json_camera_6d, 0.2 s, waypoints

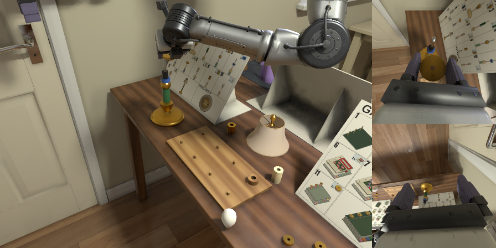R -447 -318 781, 0 81 59, -53 -50 68, 94. L -49 -225 839, -20 12 97, 96 -16 21, 55. Base. Camera 615, 0 -81 -59
{"right": {"position": [-0.447, -0.318, 0.781], "rotation": [-0.848, 0.314, -0.427, -0.530, -0.503, 0.682], "gripper": 0.094}, "left": {"position": [-0.049, -0.225, 0.839], "rotation": [-0.181, -0.980, 0.081, 0.963, -0.160, 0.215], "gripper": 0.055}, "base": [0.000, 0.000, 0.000]}

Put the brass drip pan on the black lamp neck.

{"right": {"position": [-0.447, -0.318, 0.781], "rotation": [-0.848, 0.314, -0.427, -0.530, -0.503, 0.682], "gripper": 0.094}, "left": {"position": [-0.060, -0.258, 0.855], "rotation": [-0.183, -0.980, 0.075, 0.962, -0.163, 0.217], "gripper": 0.045}, "base": [0.000, 0.000, 0.000]}
